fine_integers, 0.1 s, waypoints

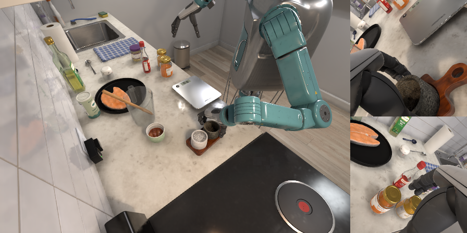R 403 76 238, 0 0 -100, 100 0 0, 96, tips 15 -12 123, 21 106 124, 4 106 125. L 238 470 48, 1 0 -100, -78 63 0, 76, tips 15 -1 124, 21 -92 125, 4 -93 125. Camera 285 876 579, 16 -63 -76, -98 -19 -5
40256,7579,23798,-22206,-22220,7,9600,1500,-1199,12308,2123,10561,12426,403,10631,12533,23776,46982,4767,-13546,28294,-40,7599,1507,-136,12439,2084,-9218,12530,436,-9253,12511

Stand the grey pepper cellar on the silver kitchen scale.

40271,7571,23796,-22210,-22219,4,9600,1500,-1198,12309,2123,10560,12426,403,10630,12534,23861,46958,4835,-13550,28294,-42,5438,1507,-1336,12439,2084,-8017,12530,436,-8053,12511
